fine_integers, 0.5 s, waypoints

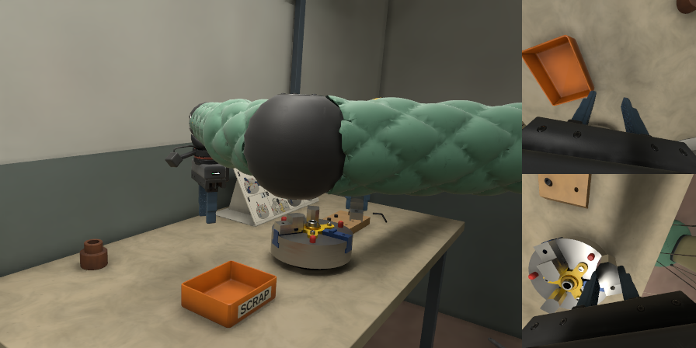R 631 22 152, 0 -1 -100, -91 -42 0, 32. L 850 351 152, 0 0 -100, 87 -50 0, 46. Base. Camera 208 1048 451, 57 -80 -21, -81 -59 5
63147,2175,15162,26433,-16899,46,3181,84994,35051,15176,27191,15720,-52,4581,0,0,0

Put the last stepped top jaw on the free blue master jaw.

65465,8149,15520,31230,-3238,19,0,85003,35052,15130,27202,15725,-37,4581,0,2,-1
